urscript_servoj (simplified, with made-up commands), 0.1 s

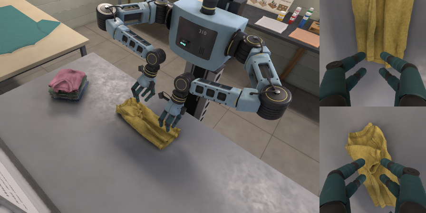R joints 92 31 -104 126 -112 87 119, 384 -78 100, 28 -11 -95, -89 35 -30, 28, tips 18 -22 131, 19 22 131, -19 22 131, -19 -22 131. L joints 85 45 -100 126 -119 79 -95, 419 117 86, 31 0 -95, -95 1 -31, 27, tips 19 22 131, 19 -21 131, -19 -21 131, -19 21 131. Torso joints 681. Base. Camera 886 377 787, -56 -38 -74, -63 77 9
right: servoj([1.6079, 0.5362, -1.8133, 2.1909, -1.9519, 1.5145, 2.0729])
right: rq_move(190)
right: set_thumb([0.018, -0.022, 0.131])
right: set_index([0.019, 0.022, 0.131])
right: set_middle([-0.019, 0.022, 0.131])
right: set_ring([-0.019, -0.022, 0.131])
left: servoj([1.4899, 0.7882, -1.7499, 2.2041, -2.0741, 1.3765, -1.6583])
left: rq_move(194)
left: set_thumb([0.019, 0.022, 0.131])
left: set_index([0.019, -0.021, 0.131])
left: set_middle([-0.019, -0.021, 0.131])
left: set_ring([-0.019, 0.021, 0.131])
set_torso([0.681])
set_base([0.000, 0.000, 0.0000])

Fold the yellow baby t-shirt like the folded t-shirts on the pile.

right: servoj([1.6160, 0.5583, -1.7940, 2.1976, -1.9183, 1.5033, 2.0306])
right: rq_move(191)
right: set_index([0.019, 0.023, 0.131])
right: set_middle([-0.019, 0.023, 0.132])
right: set_ring([-0.019, -0.023, 0.131])
left: servoj([1.5060, 0.7844, -1.7293, 2.1898, -2.0083, 1.3923, -1.6852])
left: set_index([0.019, -0.022, 0.131])
left: set_middle([-0.019, -0.022, 0.131])
left: set_ring([-0.019, 0.022, 0.131])
